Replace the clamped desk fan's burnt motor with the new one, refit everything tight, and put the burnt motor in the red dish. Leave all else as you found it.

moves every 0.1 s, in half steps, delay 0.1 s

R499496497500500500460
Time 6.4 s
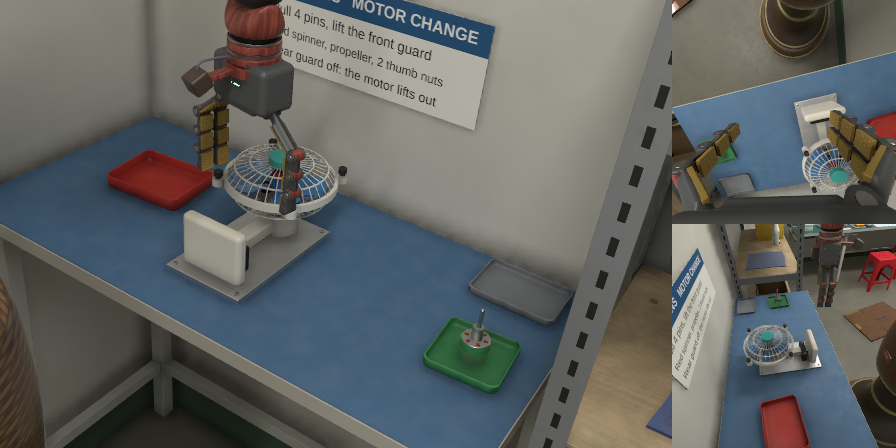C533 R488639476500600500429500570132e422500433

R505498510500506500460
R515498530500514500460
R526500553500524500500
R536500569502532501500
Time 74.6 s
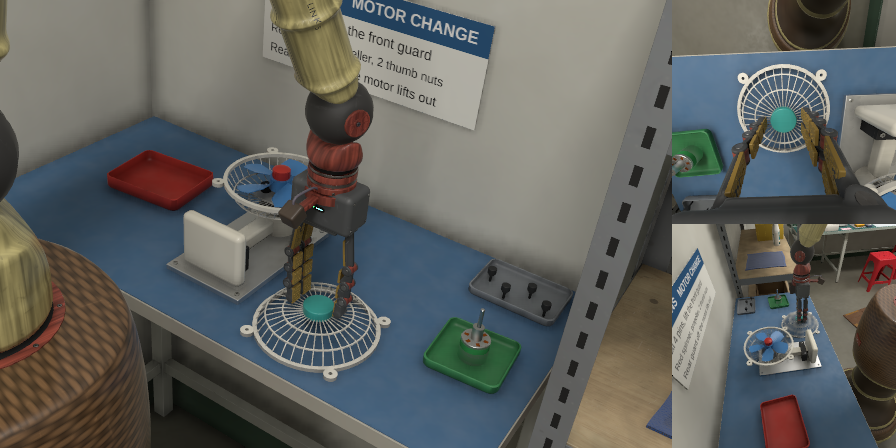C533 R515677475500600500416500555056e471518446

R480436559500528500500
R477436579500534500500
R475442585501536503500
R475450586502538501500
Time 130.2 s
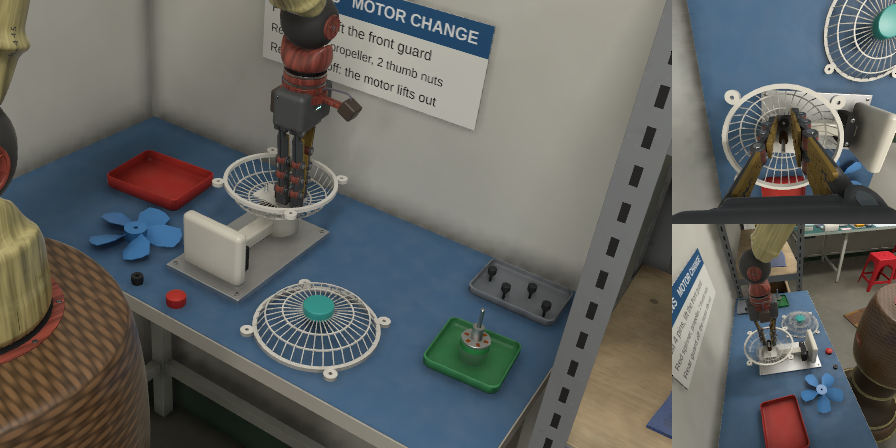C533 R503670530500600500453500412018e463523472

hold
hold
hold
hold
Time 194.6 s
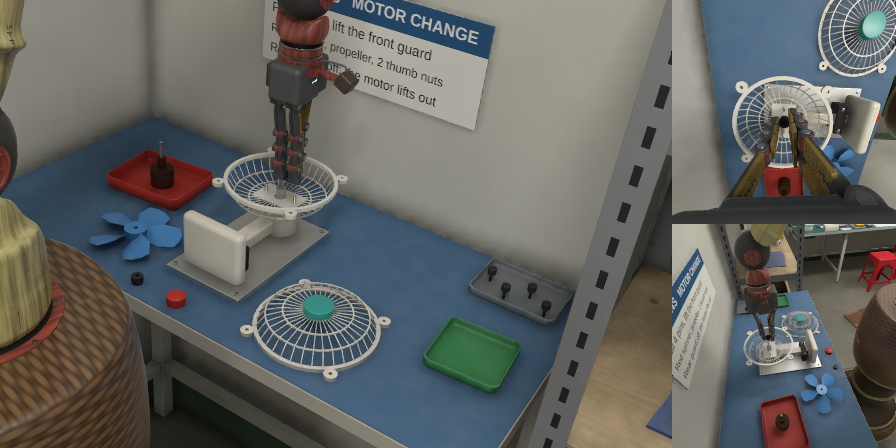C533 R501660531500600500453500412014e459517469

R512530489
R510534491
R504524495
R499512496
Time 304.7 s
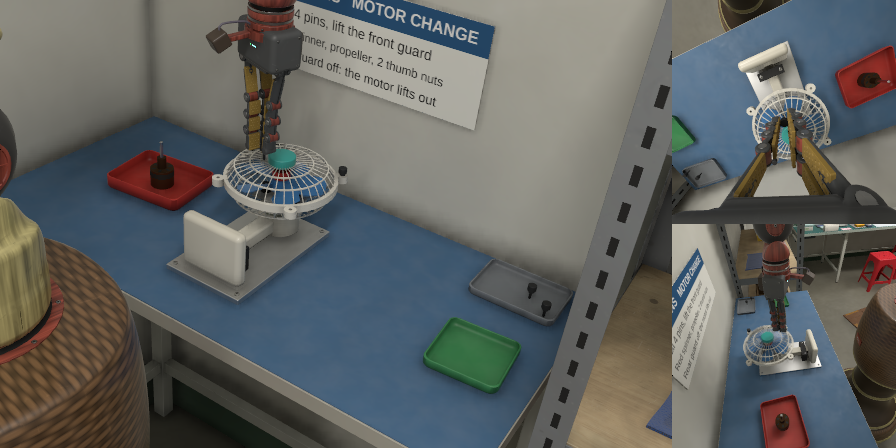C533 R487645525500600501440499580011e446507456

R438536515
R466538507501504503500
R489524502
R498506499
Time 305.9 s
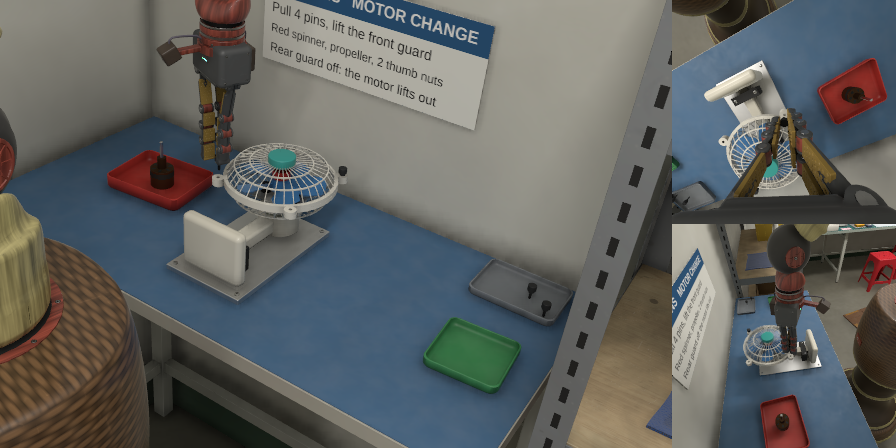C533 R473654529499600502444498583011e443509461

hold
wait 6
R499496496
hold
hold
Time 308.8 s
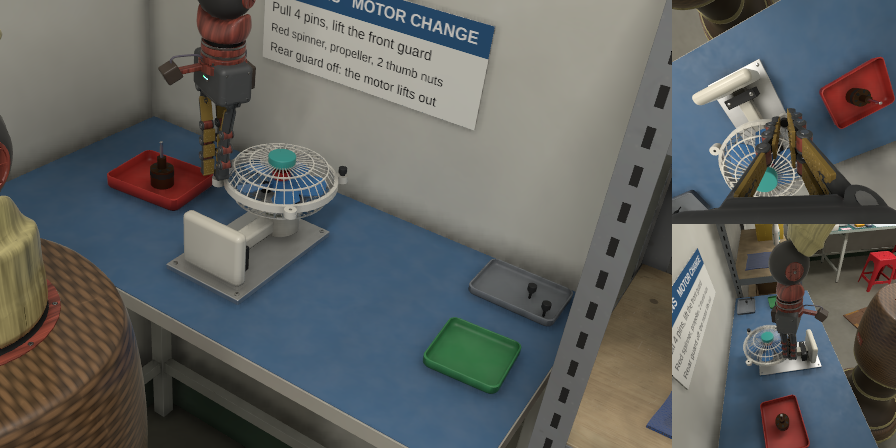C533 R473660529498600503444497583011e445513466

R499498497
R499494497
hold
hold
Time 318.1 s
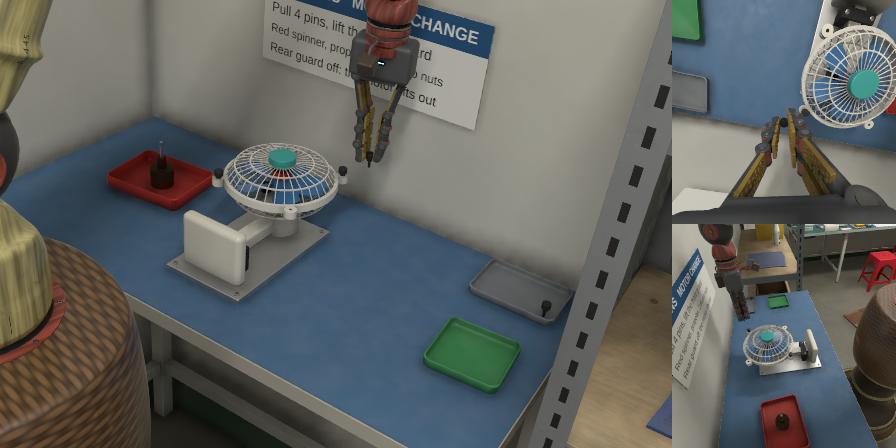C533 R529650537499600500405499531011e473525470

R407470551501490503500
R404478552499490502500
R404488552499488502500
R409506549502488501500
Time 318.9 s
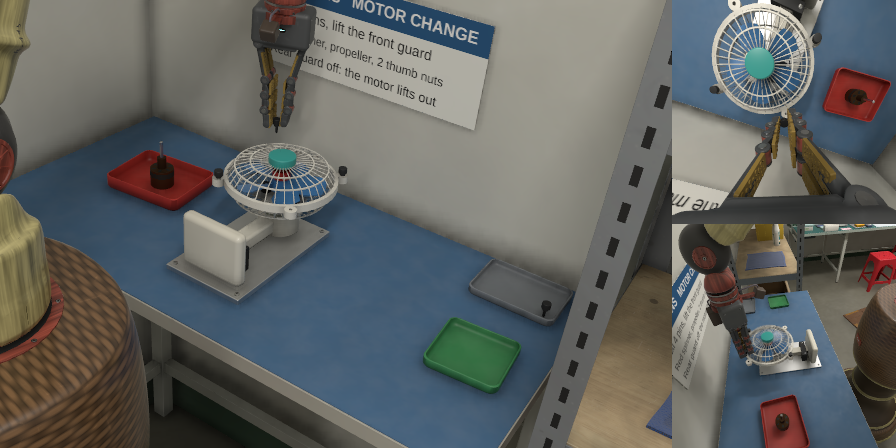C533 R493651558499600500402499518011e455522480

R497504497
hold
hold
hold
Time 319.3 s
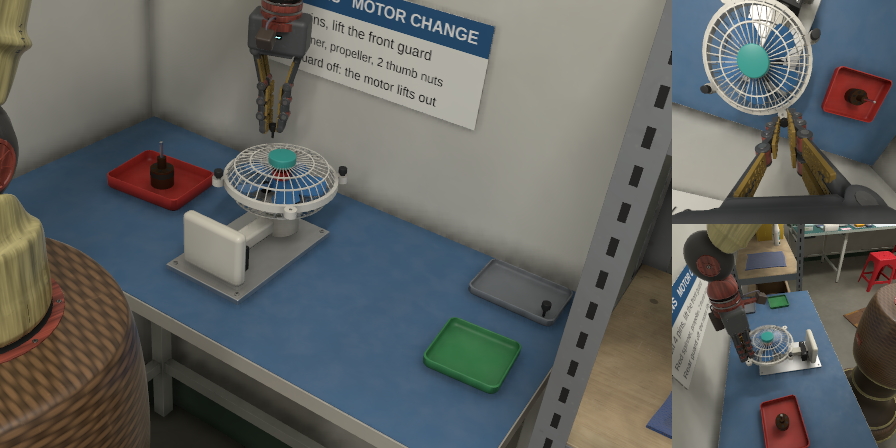C533 R492653558499600501402498518011e454523481

hold
R503498497
R504498495
hold
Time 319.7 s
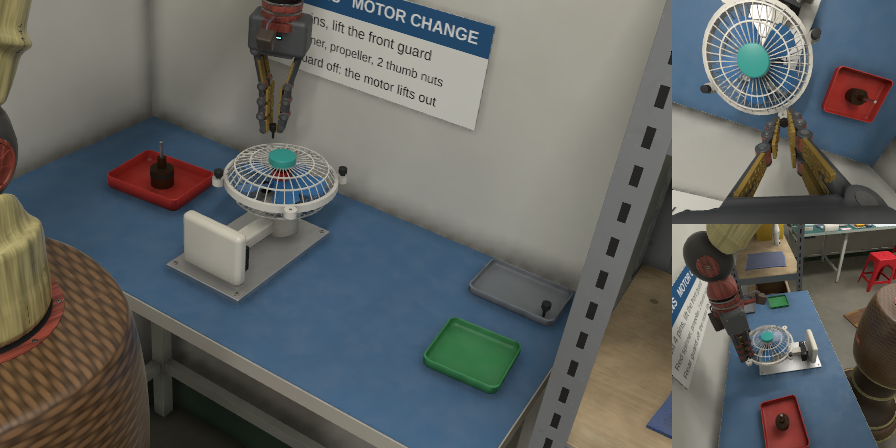C533 R492654558499600501402499518011e455523481

R501496496
hold
hold
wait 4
R499510497499498504500
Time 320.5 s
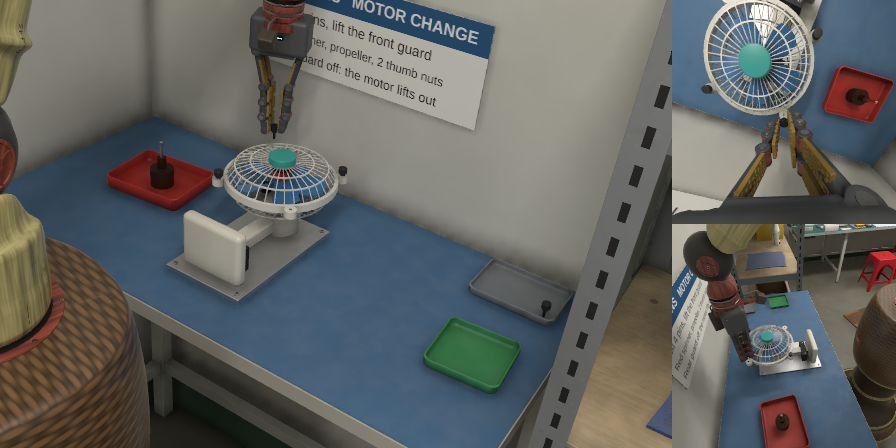C533 R492654558499600501402499518011e455524481

R499522496498498506500
R501524496
R501516498
R499508497
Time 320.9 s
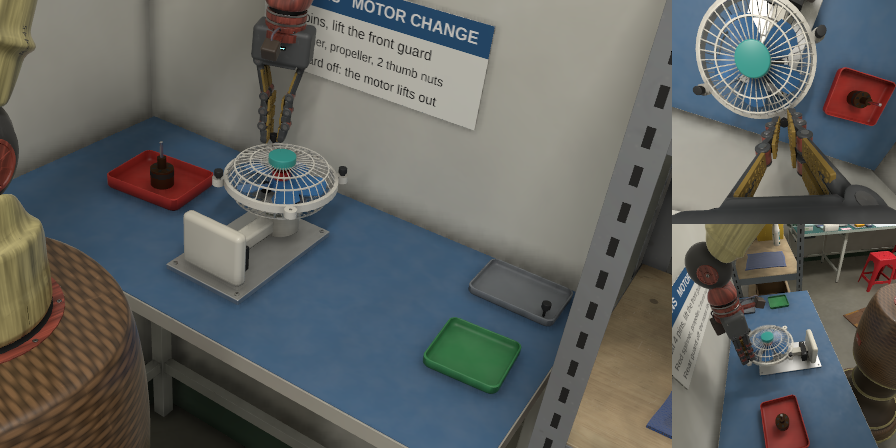C533 R493658558496600499402496517011e456526483

hold
hold
R499510497
R499520497
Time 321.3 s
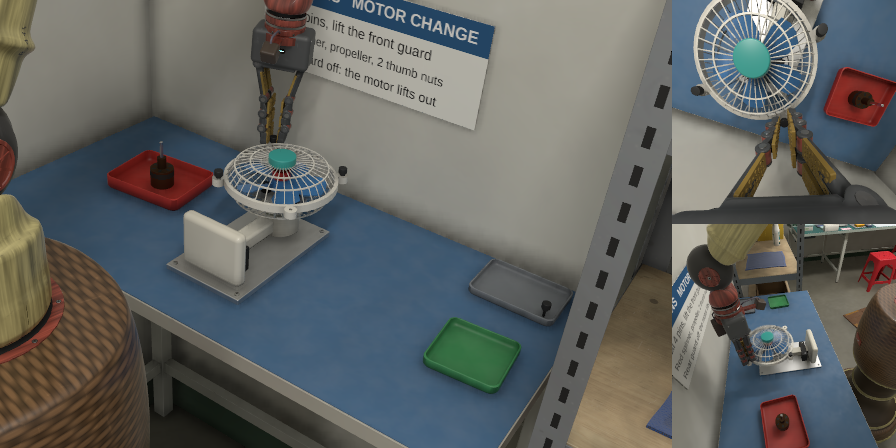C533 R493659558496600499402496517011e457527483

R499526497
R499528497
hold
hold
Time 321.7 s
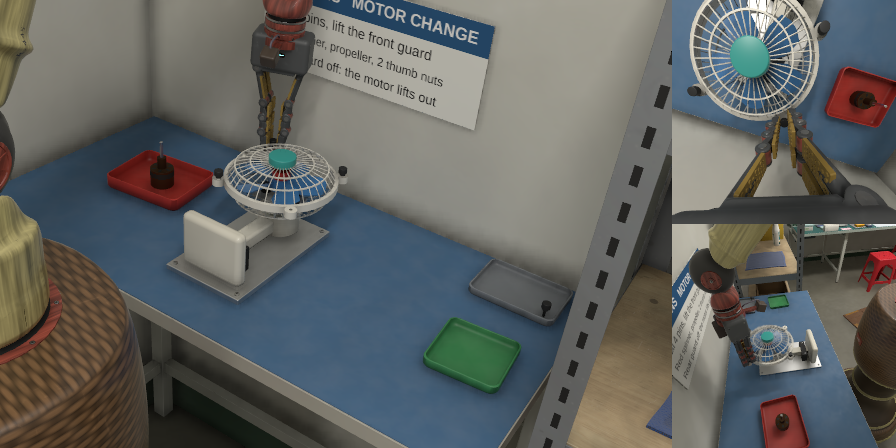C533 R493660558497600500402497517011e457528484

hold
R499510496
R499496496
R499494496
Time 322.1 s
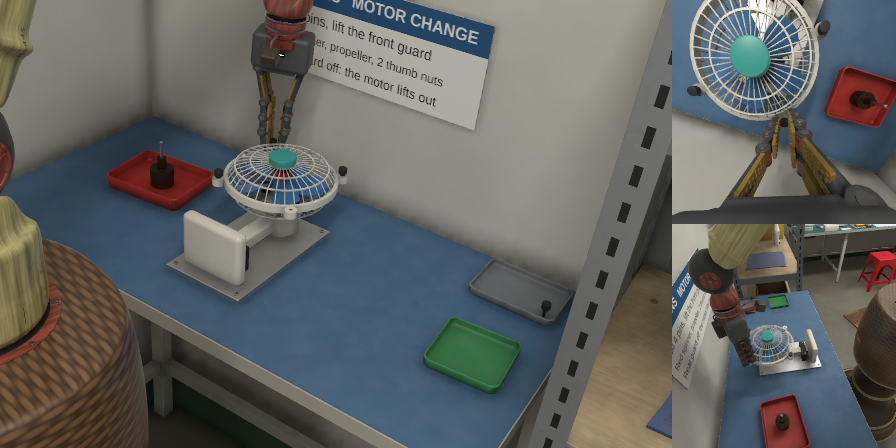C533 R493660558496600499402496517011e457529485

hold
hold
R499494496502500501511
hold
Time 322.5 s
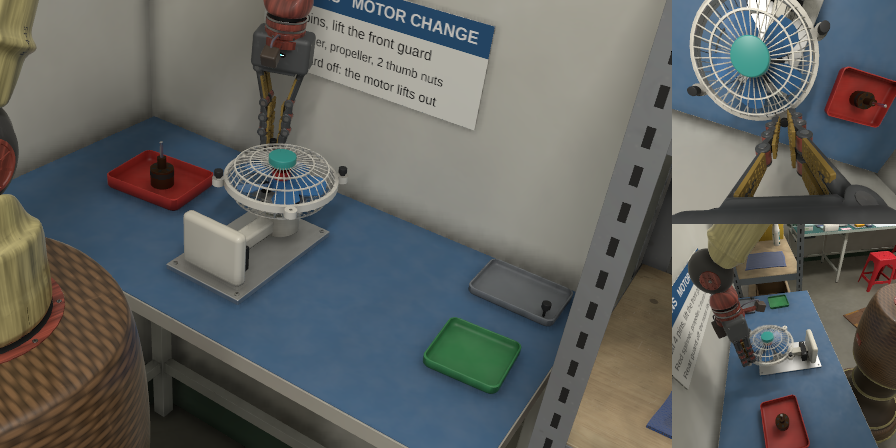C533 R493660558496600500402496517011e457528484

hold
hold
hold
hold
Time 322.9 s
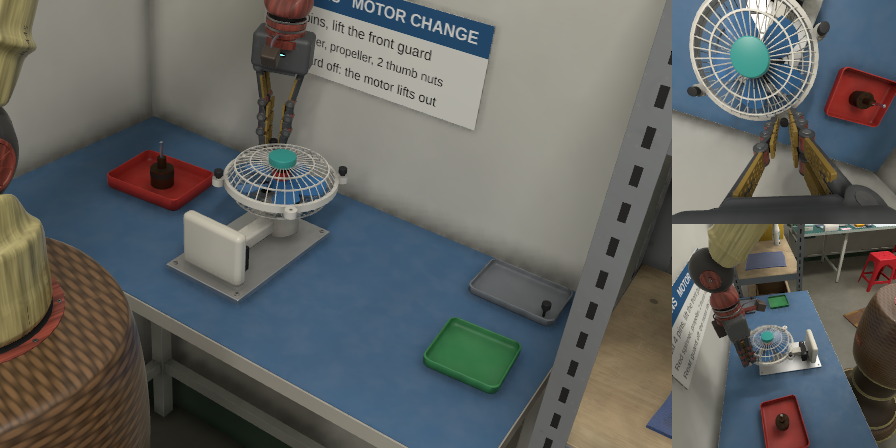C533 R492660558496600500402496517019e457527483

R501496498
hold
R501484498
R499462497
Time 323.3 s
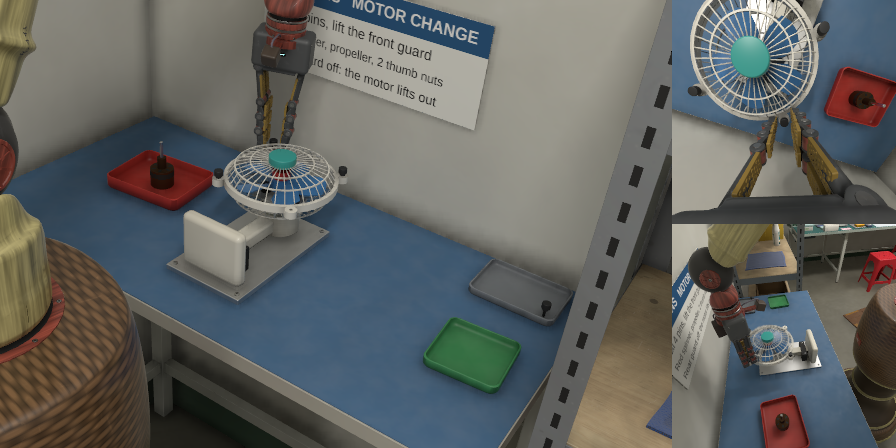C533 R493660558496600500402496517022e457527483

R513448487501502498500
R539450471501506498500
R566464455500508500500
R584482444499508502500
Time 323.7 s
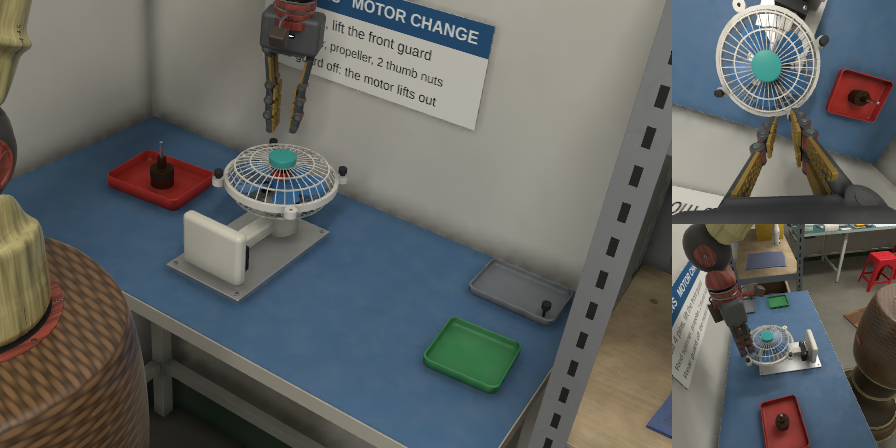C533 R498650555497600500402497520022e457523479

R592494441500510500500
R593498439499510497500
R589502437499510497500
R588510439500510500500
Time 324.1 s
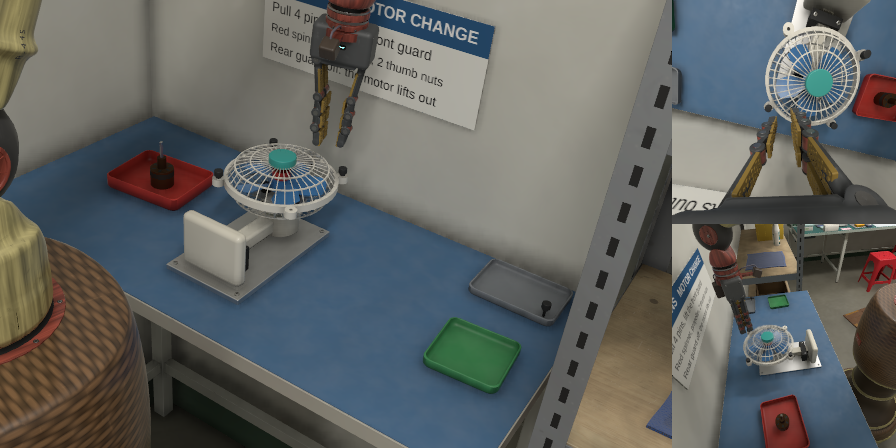C533 R518650542496600500404497527022e465522473

R590518440500510500500
R590524440499510497500
R590526440499510497500
R588526439501510498500
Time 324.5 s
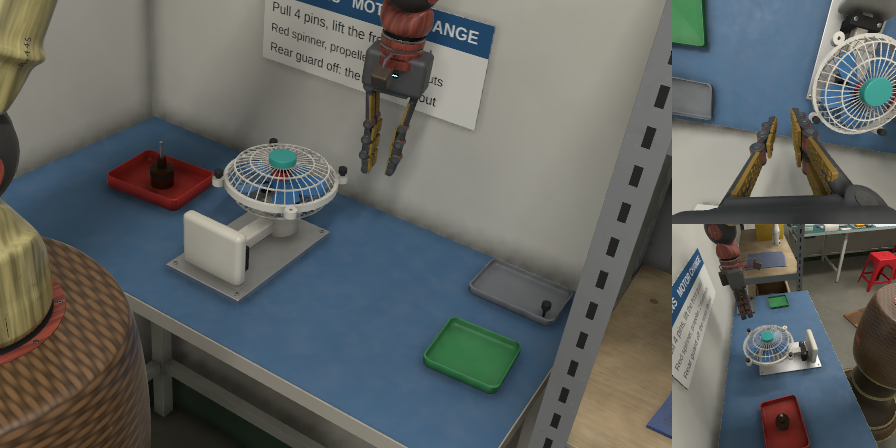C533 R538655529496600500406496534022e476526469

R588526441501510498500
R588526441499508497500
R588528441499508497500
R588528441501510498500
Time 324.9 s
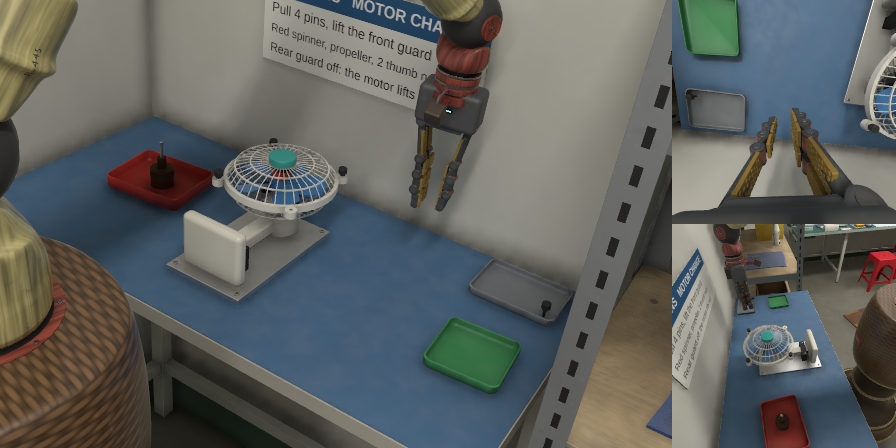C533 R557661517497600500409497540022e488532465

R588526441501510498500
R588526441501510496500
R588528441499510496500
R587528443499510497500
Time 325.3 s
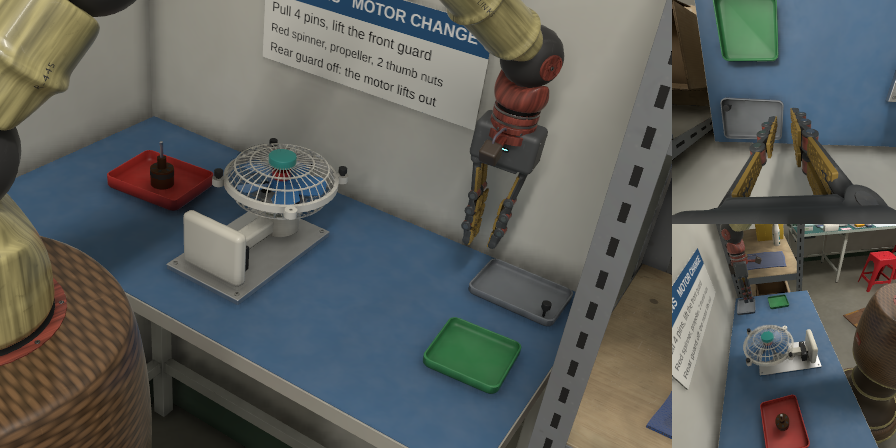C533 R577668504497600501412497547022e499541460

R586526445501510498500
R582526446501508498500
R566524455499508497500
R541526472
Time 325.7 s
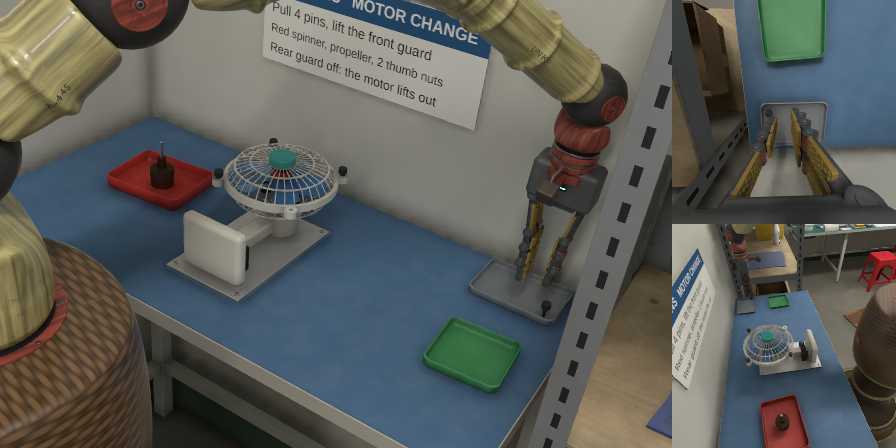C533 R596674492497600501415497553022e511553454

R517518487
R504506495
hold
R496496501501500498500
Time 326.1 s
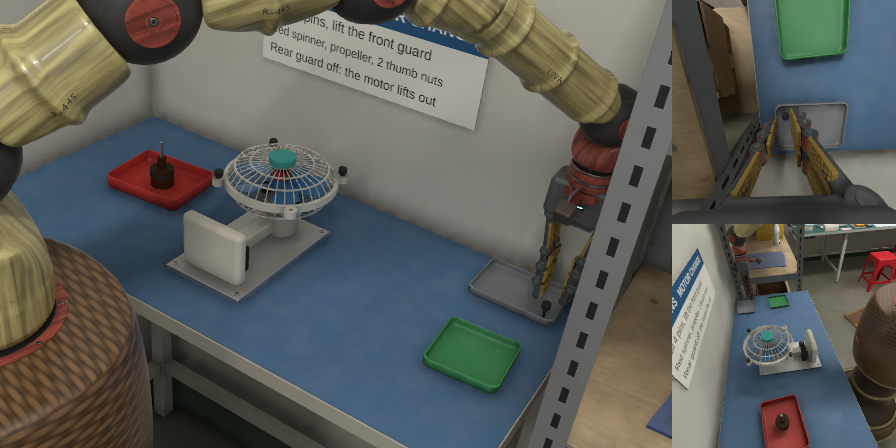C533 R600678489498600501416498554022e515559453

hold
hold
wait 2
R493496502
hold
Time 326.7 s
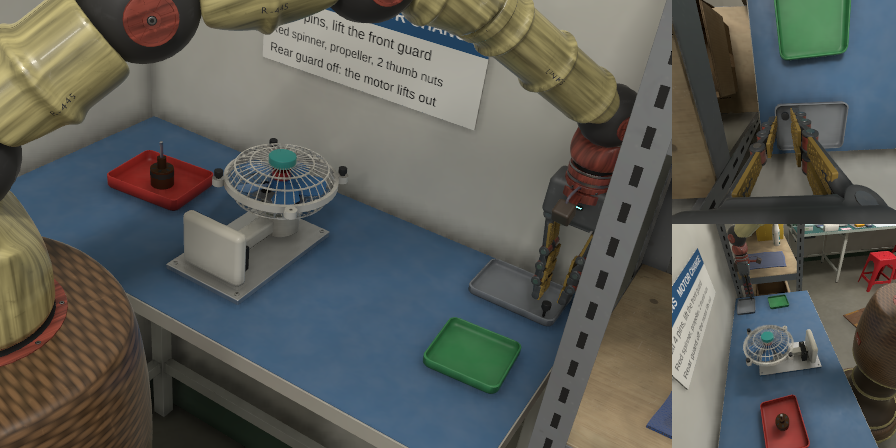C533 R600678489498600501416498554022e515559453

hold
hold
hold
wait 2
R496506499
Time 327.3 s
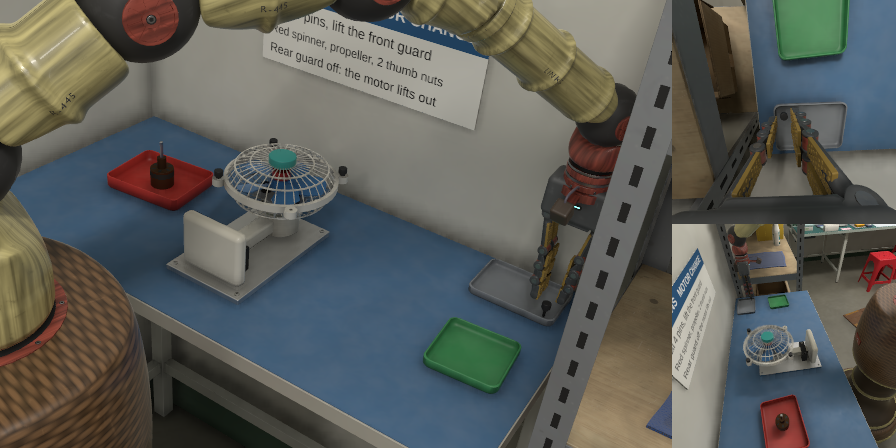C533 R600678490498600501416498554022e515559453

R495518496
R495522496
R496518499
R496508499
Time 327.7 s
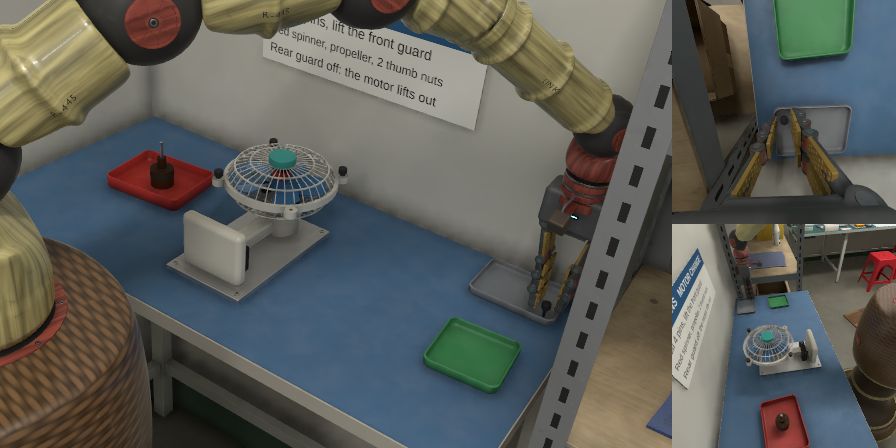C533 R600682489498600501416498554022e515561453

hold
hold
R496494499500500500478
hold
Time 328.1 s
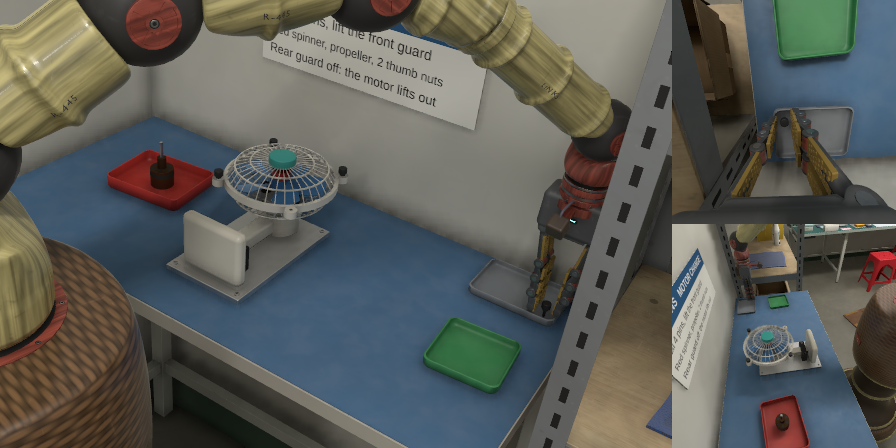C533 R599683489498600501416498554022e516562453

R497496501
hold
hold
hold
hold
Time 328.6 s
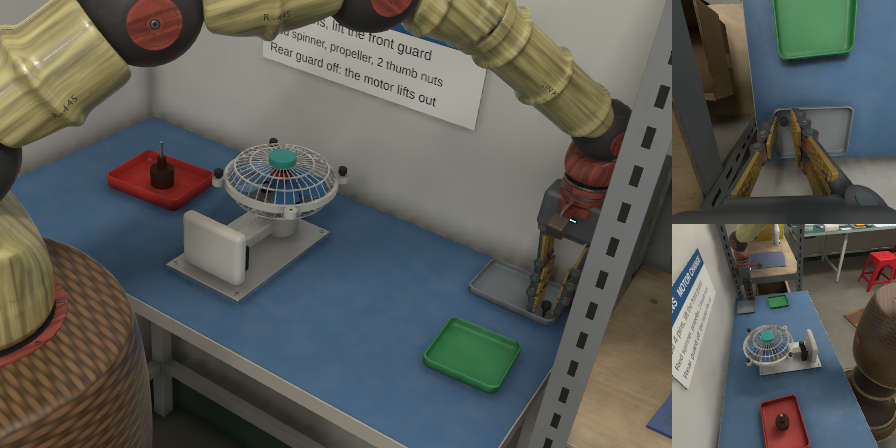C533 R599683489498600501416498554022e516562453

hold
hold
hold
hold
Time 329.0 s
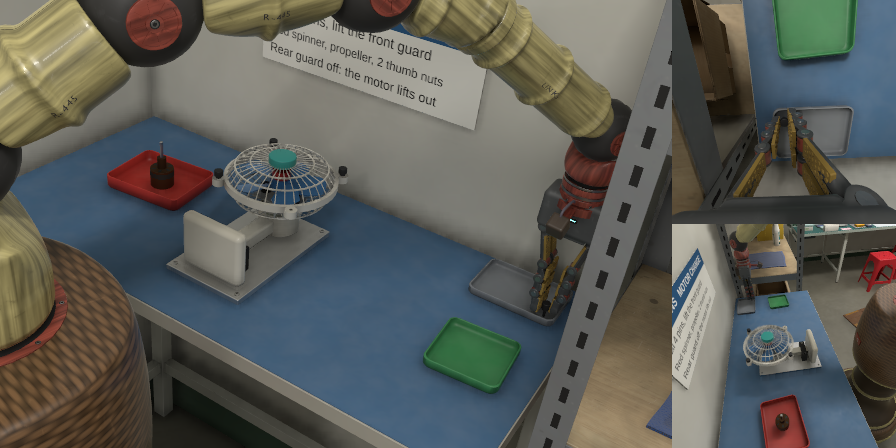C533 R599683489498600501416498554012e516562453

hold
R496492499
R492476499
R484458503500496500500
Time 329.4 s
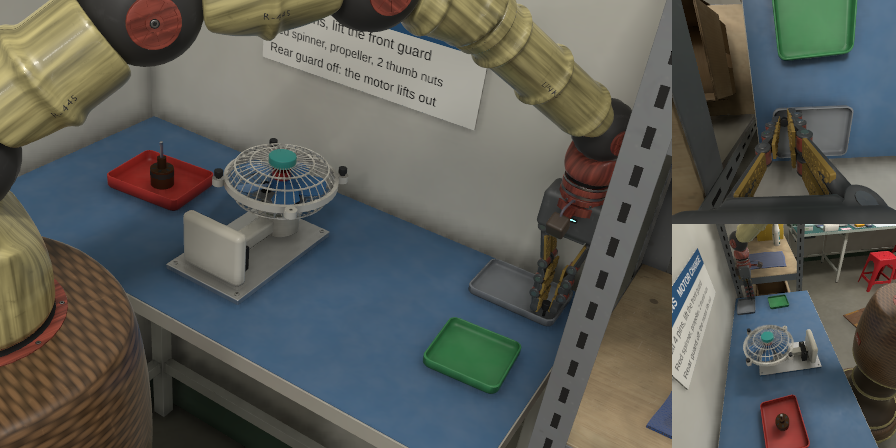C533 R599682489498600501416498554011e516562453

R456452510500486500500
R425458515500476500500
R407464519500468500500
R400466521500466500500
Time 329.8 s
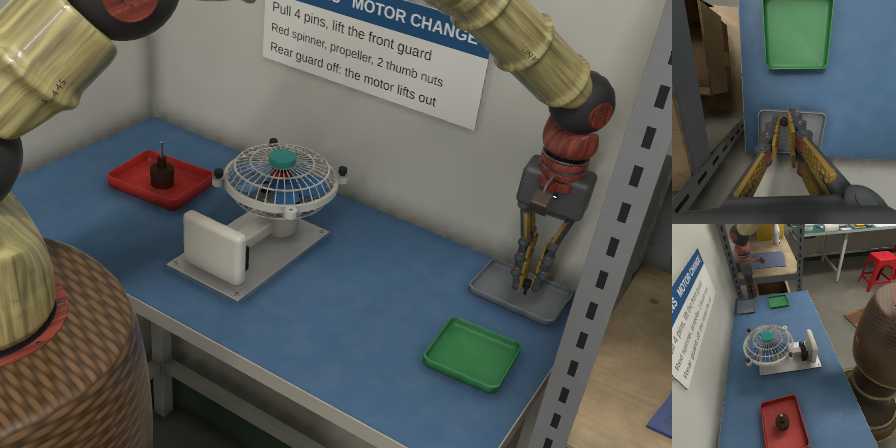C533 R588674491499600501410498543011e509550453

R400470521499466502500
R400470521499466502500
R400470521499466502500
R400468521499466502500
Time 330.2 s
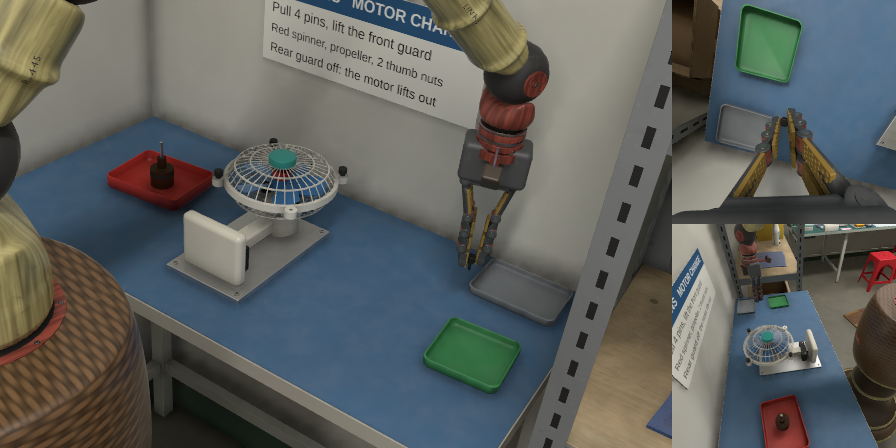C533 R567668496499600501402499519011e496536455

R400468521499466502500
R400468521499466502500
R400470521501466503500
R402470521501466503500
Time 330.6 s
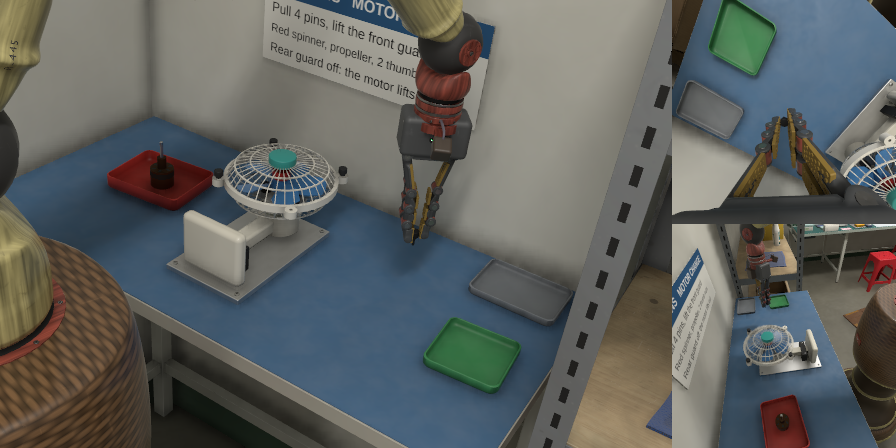C533 R545662501499600500400499493011e483525456

R401470519499466502500
R402468520499466502500
R402468521499466502500
R402470520501466503500
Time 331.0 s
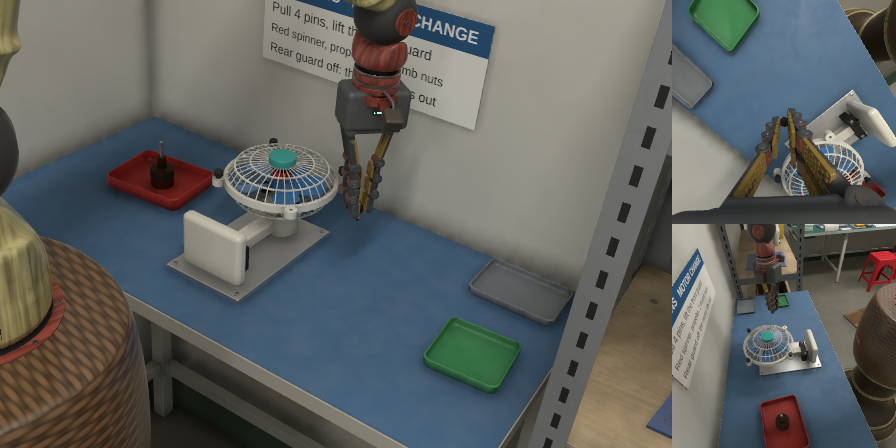C533 R524656505499600500405499468011e469516455

R407472519501468503500
R416476516499470502500
R441494512499478502500
R468512506501488503500
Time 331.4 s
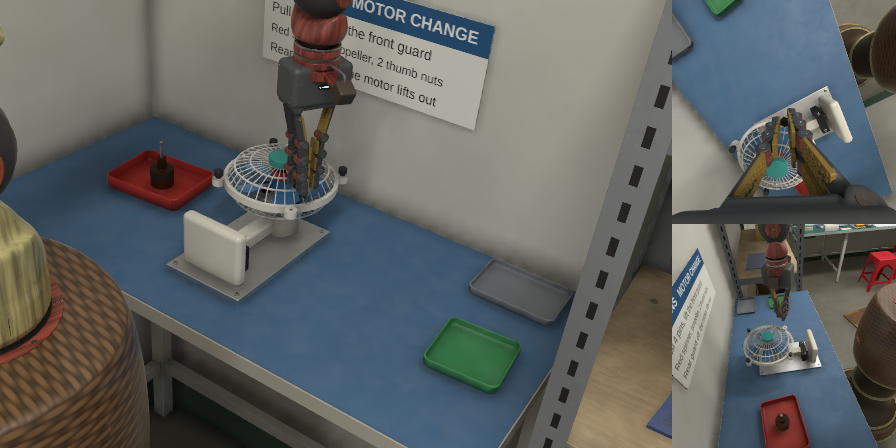C533 R505651509500600499415499447011e456510453

R489512502
R498502499
hold
hold
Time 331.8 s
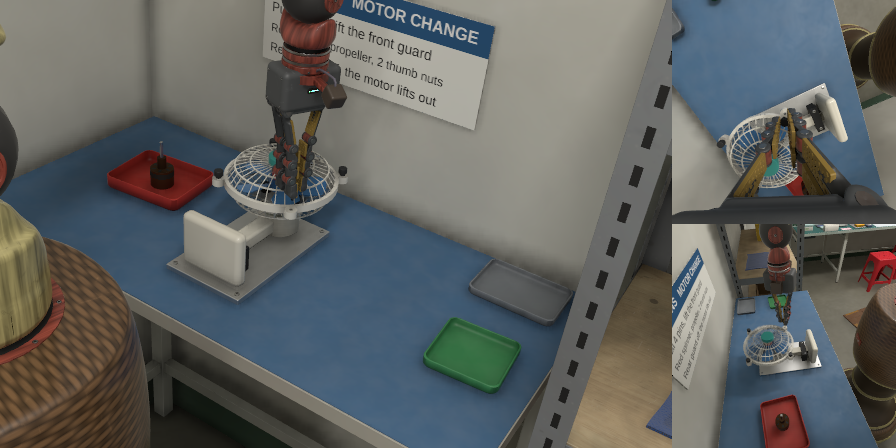C533 R502654510498600499417498444011e455510454

hold
hold
R504498495
hold
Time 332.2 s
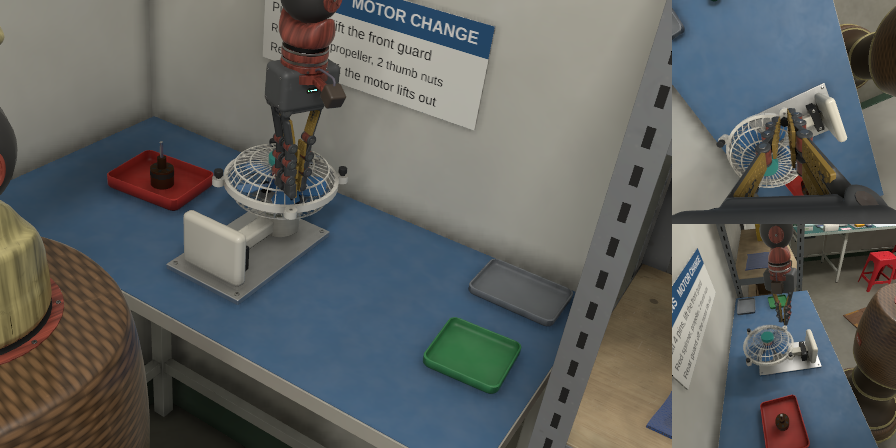C533 R502653510499600499417498444011e455510454

hold
hold
hold
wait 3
R499510497497500501500
